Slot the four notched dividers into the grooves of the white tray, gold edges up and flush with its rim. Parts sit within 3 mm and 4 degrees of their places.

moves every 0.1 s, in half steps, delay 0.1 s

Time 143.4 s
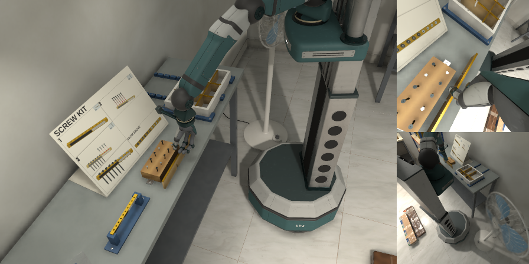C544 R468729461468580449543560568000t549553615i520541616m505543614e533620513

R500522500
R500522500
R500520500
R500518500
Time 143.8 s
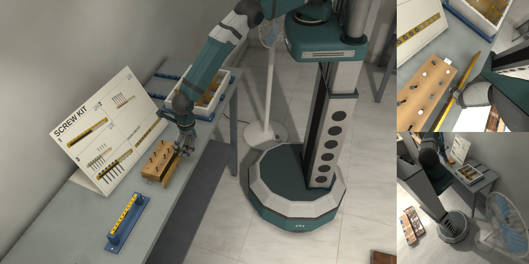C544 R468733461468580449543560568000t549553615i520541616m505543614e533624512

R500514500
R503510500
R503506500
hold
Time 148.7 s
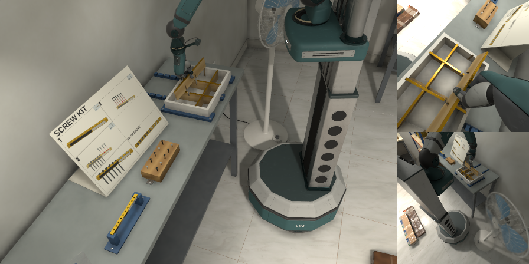C544 R473720574533580551457560433000t538560614i519544617m505543614e523593568

hold
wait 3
R504504499500492500500
R508508497500486500500
R507508499500488500500
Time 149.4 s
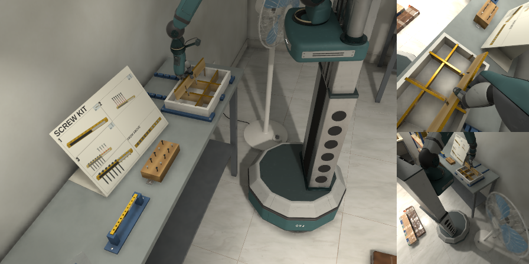C544 R473720574532580551458560432000t538560614i519544617m505543614e523593568

R504508499500492500500
R503510500
R500510500
R500508500
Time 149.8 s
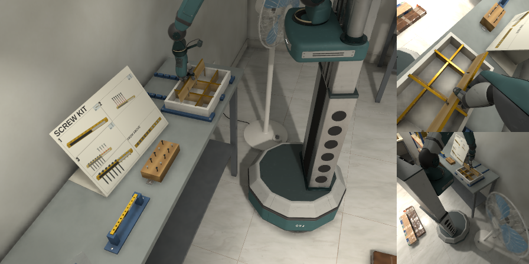C544 R474722574528580553463560429000t538560614i519544617m505543614e522594567

R500506500
hold
R499502501
R497502500
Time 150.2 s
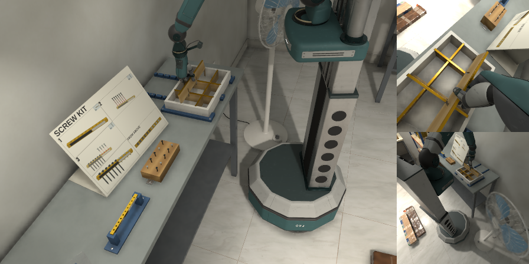C544 R474724574528580553463560429000t538560614i519544617m505543614e522595567

R497500500
R499500499
hold
R501502499
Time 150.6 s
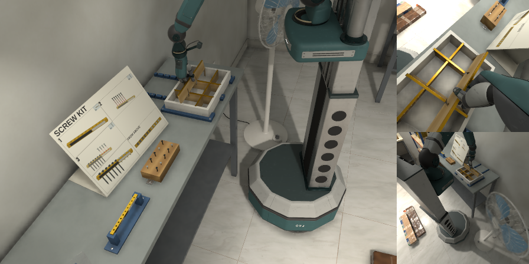C544 R474724574528580553463560429000t538560614i519544617m505543614e521595567

R501504499
R501504501
R501502504
hold
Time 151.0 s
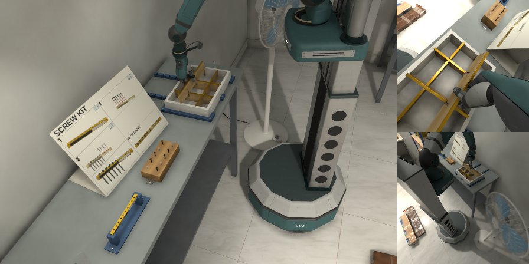C544 R474725574528580553463560429000t538560614i519544617m505543614e521596567

R500502500
hold
R500502497
hold
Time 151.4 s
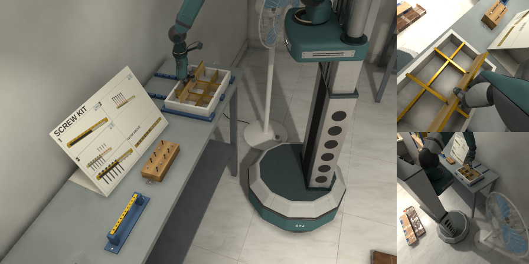C544 R474725574528580553463560429000t538560614i519544617m505543614e521596567

hold
R500500500
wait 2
R503500500
R504500499500498500500
R506502497
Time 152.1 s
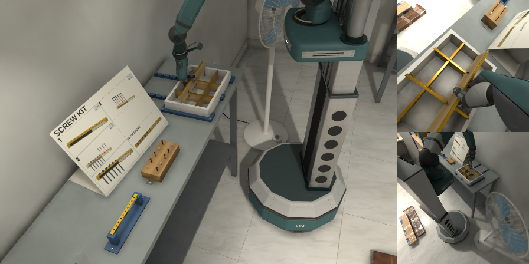C544 R474725574528580553463560429000t538560614i519544617m505543614e521596567

R508504497
R508508497
R506510497
R504512499
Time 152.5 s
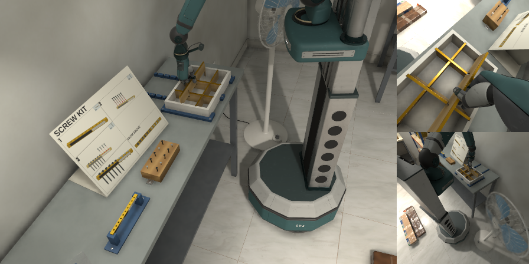C544 R475726573528580553463560429000t538560614i519544617m505543614e521596567

R503512500
R503512500
R503512500
R503512500
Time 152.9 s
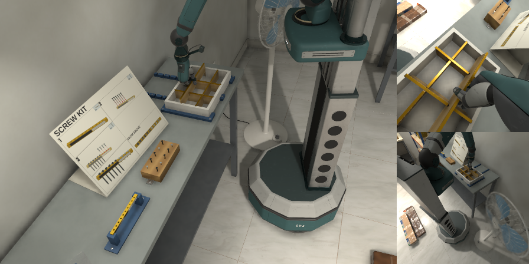C544 R476729573528580553463560429000t538560614i519544617m505543614e520598567

R503512500
R503512500
R501512499
R501512499
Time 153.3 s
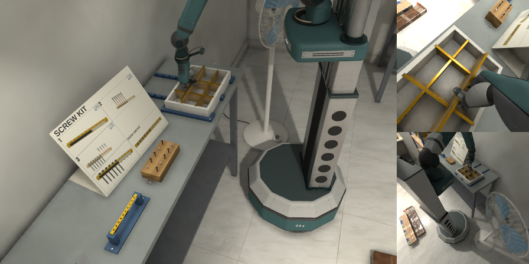C544 R476731573527580553463560429000t538560614i519544617m505543614e520599567

R503512500
R501512501
R500512500
R501512499
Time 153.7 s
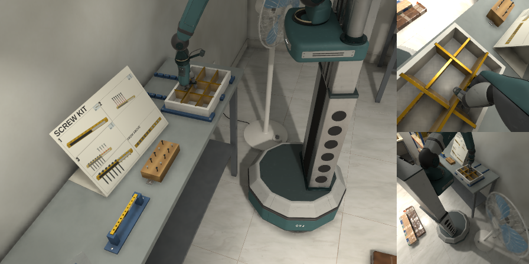C544 R476733573528580554463560429000t539560614i519544617m505543614e519601567

hold
hold
Rt495501500
Rt512490502
Rt514485504i501494497
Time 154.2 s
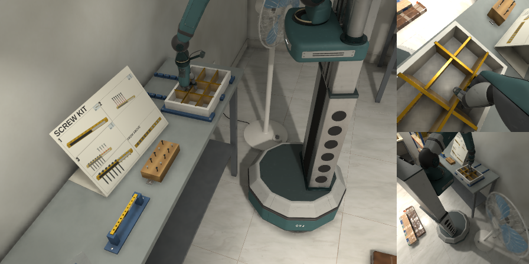C544 R476735573527580554463560429000t539560614i519543617m505543614e518602567

Rt514482505i501493496
Rt511495499i500494496
Rt510506493
Rt510512490i500499498
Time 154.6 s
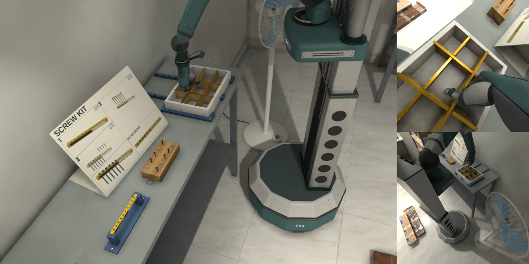C544 R475735573528580553463560429000t554544618i520539615m505543614e518603567

Rt509510491i501502501
Ri501506503
Rt502503497i501508505
R510500498t500501499i501510506
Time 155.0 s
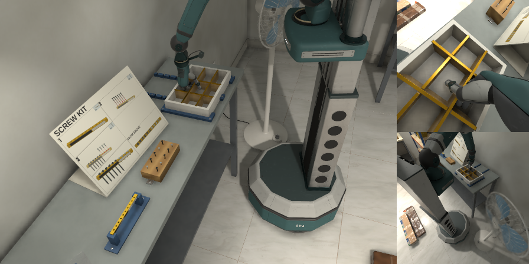C544 R475735574528580553462560429000t566556608i520539614m505543614e518603567

Ri499510506
Ri498507504
R504500499i498501501
R499488501i500493497
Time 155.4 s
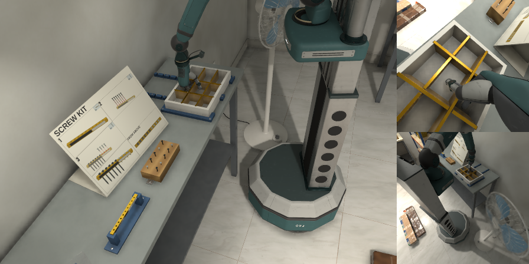C544 R476735574528580553463560429000t566557607i520548620m505543614e518603567

R494474503500500500500i501486492
R494456503i501485490
R496442501t497499502i500496497
R500436500t495498503i500504502
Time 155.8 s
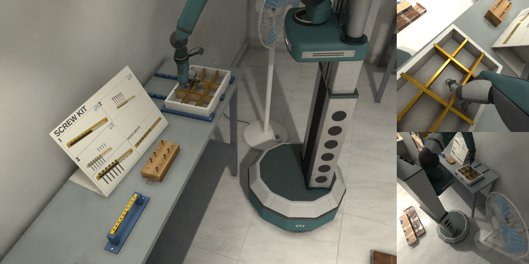C544 R475730574528580553463560429000t566557607i520537613m505543614e520599567

R500440500t495498503
R500464500t496498502
Ri500502501
hold
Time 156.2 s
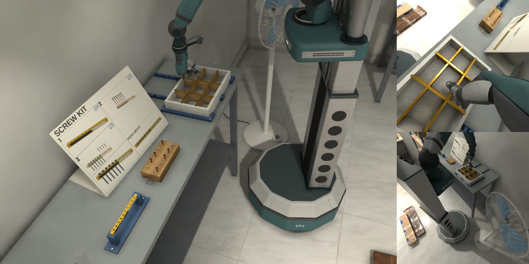C544 R475718574528580553463560429000t560555610i520540615m505543614e524591567

hold
R511488500500500506500t491483509i500521509m501495487
R523474500500500514500t461440515i496560510m503499463
R534462500500500520500t458436511i496558507m501500466
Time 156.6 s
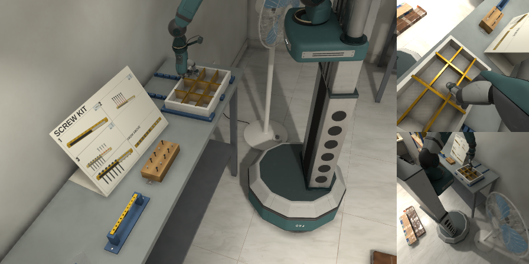C544 R475717574527580553462560429000t558552612i520544618m505542611e525589567

R541456498500500520500t470454504
R544454498500500520500t485479496i498515496
R542454500500502523500t494493498m500502496
R542454500500502523500
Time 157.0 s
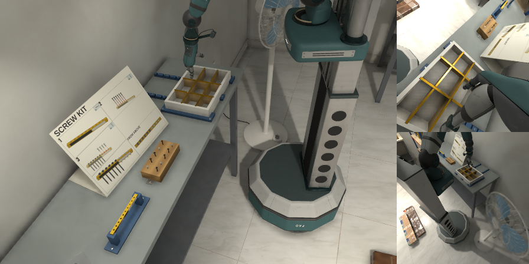C544 R483708574514583554454553429065t520491624i516599626m506542578e535575567

R542454500500500523500
R537462500502500518500
R528472500500500514500
R517482500500500508500
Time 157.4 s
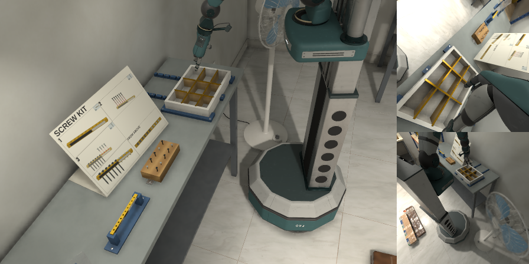C544 R492699573500584554445545430072t515488623i516605624m506544574e547564567

R510488501500500506500
R504494501
hold
hold
